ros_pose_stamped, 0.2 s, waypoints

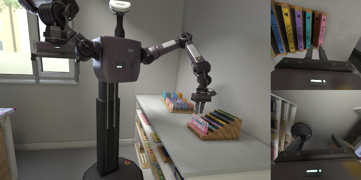R 319 -384 1134, 0 0 -100, 0 -100 0, 110. L 438 385 913, -2 1 -100, -46 -89 0, 20. Base. Camera 856 -438 1198, -79 58 -19, 58 81 4
right_pose: {position: {x: 0.3190, y: -0.3840, z: 1.1339}, orientation: {x: -1.000, y: 0.000, z: 0.002, w: 0.001}}
right_gripper: {position: 0.1100}
left_pose: {position: {x: 0.4376, y: 0.3855, z: 0.9134}, orientation: {x: -0.971, y: 0.237, z: 0.011, w: 0.001}}
left_gripper: {position: 0.0200}
base: {forward: 0.0000, left: 0.0000, turn_left: 0.000}

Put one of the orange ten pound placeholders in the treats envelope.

right_pose: {position: {x: 0.3182, y: -0.3830, z: 1.1345}, orientation: {x: -1.000, y: 0.000, z: 0.001, w: 0.000}}
left_pose: {position: {x: 0.4032, y: 0.4255, z: 0.9147}, orientation: {x: -0.969, y: 0.247, z: 0.011, w: 0.001}}
base: {forward: 0.0001, left: 0.0000, turn_left: 0.000}
